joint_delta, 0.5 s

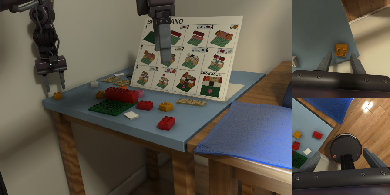R joints 4 -4 -42 99 2 -105 40, 373 45 1011, 0 0 -100, 0 -100 0, 110. L joints 17 77 -126 82 14 -13 -153, -17 545 807, -5 14 -99, -94 -34 0, 47. Torso joints 945. Base. Camera 314 -541 1129, 2 94 -35, 99 -6 -9

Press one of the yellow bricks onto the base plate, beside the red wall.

L481453506446500508535500 B500500500
